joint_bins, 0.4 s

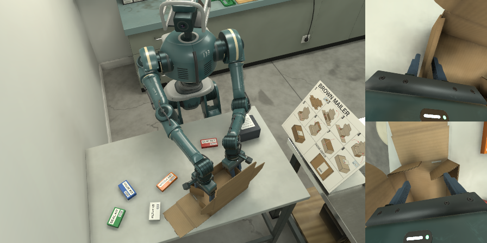R joints 78 -2 -74 19 -111 84 84, 638 -120 87, 0 -2 -100, -90 -44 1, 85. L joints 42 -4 -32 69 7 -98 -125, 566 67 38, 23 11 -97, 41 -91 0, 30. Torso joints 437. Base. Camera 1217 -278 1284, -64 11 -76, 25 96 -8

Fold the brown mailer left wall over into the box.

128 128 128 128 128 128 128 199 127 132 122 130 123 140 123 70 128 128 128 128
